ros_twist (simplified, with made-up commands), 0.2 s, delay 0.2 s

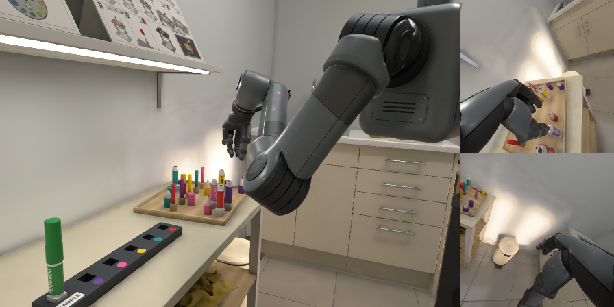R 377 -425 283, 1 -1 -100, 100 -1 1, 96, tips 17 -13 122, 29 106 123, 6 107 125, -18 107 121. L 476 120 182, 0 0 -100, -92 39 0, 32, tips 17 -23 124, 26 -71 125, 6 -71 124, -13 -40 66. Base. Camera -175 813 358, 69 -70 -18, -71 -71 4

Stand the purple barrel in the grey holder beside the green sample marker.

right_twist: {linear: {x: 0.000, y: 0.000, z: 0.000}, angular: {x: 0.00, y: 0.00, z: 0.00}}
right_gripper: {position: 0.096}
right_thumb: {thumb_x: 0.000, thumb_y: 0.000, thumb_z: 0.000}
right_index: {index_x: 0.000, index_y: 0.000, index_z: 0.000}
right_middle: {middle_x: 0.000, middle_y: 0.000, middle_z: 0.000}
right_ring: {ring_x: 0.000, ring_y: 0.000, ring_z: 0.000}
left_twist: {linear: {x: 0.000, y: 0.000, z: 0.000}, angular: {x: 0.00, y: 0.00, z: 0.00}}
left_gripper: {position: 0.032}
left_thumb: {thumb_x: 0.000, thumb_y: 0.000, thumb_z: 0.000}
left_index: {index_x: 0.000, index_y: 0.000, index_z: 0.000}
left_middle: {middle_x: 0.000, middle_y: 0.000, middle_z: 0.000}
left_ring: {ring_x: 0.000, ring_y: 0.000, ring_z: 0.000}
cmd_vel: {linear: {x: 0.085, y: 0.000}, angular: {z: 0.00}}
